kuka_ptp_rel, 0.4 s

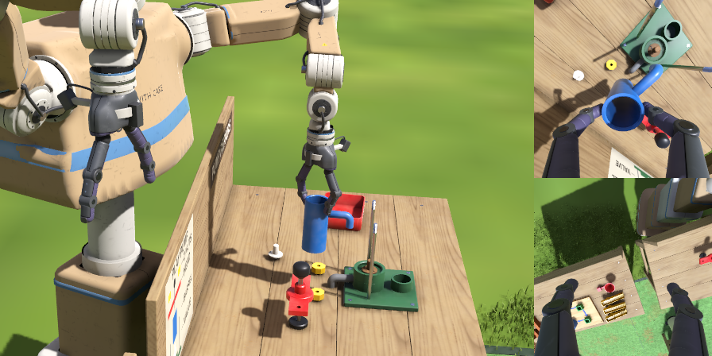R joints -16 146 23 89 -84 52 23, 343 -437 529, 3 0 -100, 0 100 0, 126, tips 0 -74 146, 0 74 147. L joints 102 44 -119 115 -68 -1 -43, 340 303 212, 0 0 -100, 93 -37 0, 48, tips 0 33 145, 0 -32 146. Torso joints 626. Base. Camera 1000 -1350 1034, -39 83 -40, 90 44 3

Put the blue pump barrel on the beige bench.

L: PTP_REL {A1 -11.28, A2 -3.06, A3 -2.13, A4 4.61, A5 4.86, A6 -13.62, A7 6.29}
L: GRIP(32.7)
